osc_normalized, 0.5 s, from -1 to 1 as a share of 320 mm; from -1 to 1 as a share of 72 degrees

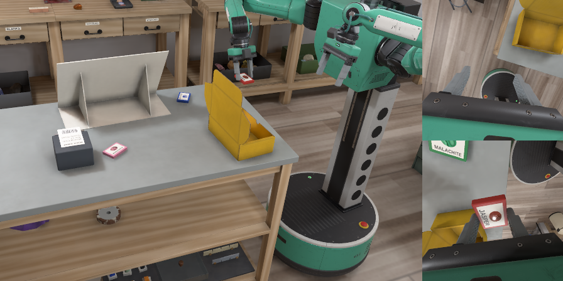R 462 -193 1006, -1 36 -93, -100 0 0, 51. L 445 250 1203, 26 0 -97, 0 -100 0, 80. Base. Camera 1482 1205 1823, -44 -70 -56, -87 49 7

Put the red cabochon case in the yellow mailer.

[0.000, -0.001, 0.000, 0.000, 0.000, 0.000, 0.26, 0.000, -0.001, 0.000, 0.000, 0.000, 0.000, -0.46, 0.017, 0.140, -0.024]
